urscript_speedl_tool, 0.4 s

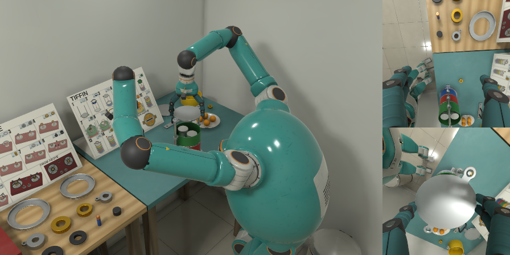R -15 834 1325, 0 100 1, -99 0 12, 109, tips 0 -65 147, 12 62 147, -12 62 147. L -219 796 1106, -1 100 1, -65 -1 76, 126, tips 0 75 146, 12 -74 147, -12 -74 147. Base. Camera 1945, 0 57 82, 100 0 0

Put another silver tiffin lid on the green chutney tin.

speedl(in_tool([0.000, 0.000, 0.023, 0.00, 0.00, 0.00]), a=5) # right
rq_move(65) # right
set_thumb([0.000, 0.000, 0.000]) # right
set_index([0.000, 0.000, 0.000]) # right
set_middle([0.000, 0.000, 0.000]) # right
speedl(in_tool([0.000, 0.000, 0.000, 0.00, 0.00, 0.00]), a=5) # left
rq_move(0) # left
set_thumb([0.000, 0.000, 0.000]) # left
set_index([0.000, 0.000, 0.000]) # left
set_middle([0.000, 0.000, 0.000]) # left
set_base([0.000, 0.000, 0.000])
